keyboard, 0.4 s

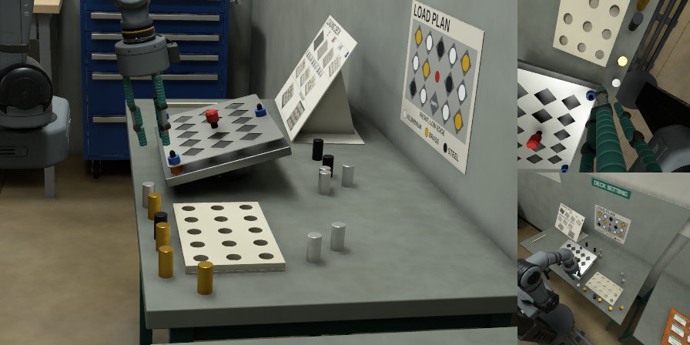R -183 521 1672, 17 98 3, -29 8 -95, 43. Base. Camera 1483, 2 33 94, 100 -5 0

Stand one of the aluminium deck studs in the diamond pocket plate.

> a9 f23 s27 k1 j8 x5
